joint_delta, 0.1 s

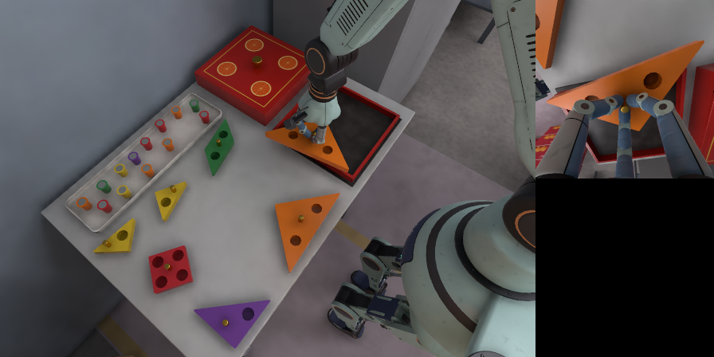R joints 11 29 121 5 22 27, 392 -77 856, 1 1 -100, 74 -68 0, 6, tips 0 -11 146, 10 6 146, -10 6 146. Torso joints 285. Base. Camera 187 365 1514, 30 -37 -88, -79 -61 -1

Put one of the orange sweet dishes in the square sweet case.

R541513501502492537494t500511494i485492491m515492491 B500500500
